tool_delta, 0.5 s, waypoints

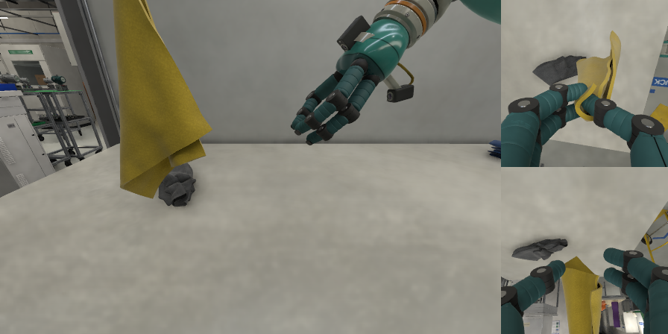R 83 57 274, -64 77 -1, 2 0 -100, 39, tips 0 -29 145, 12 28 147, -12 28 147. L -133 -129 292, 0 99 14, 1 14 -99, 0, tips 0 5 142, 12 -5 144, -12 -7 145. Base. Head 0 25. Camera 1059, 0 42 91, 100 0 0

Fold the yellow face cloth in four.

R501500499500500500499t500500500i500500500m500500500 L502500500500500500500t500478486i500517491m500520489 B518424501
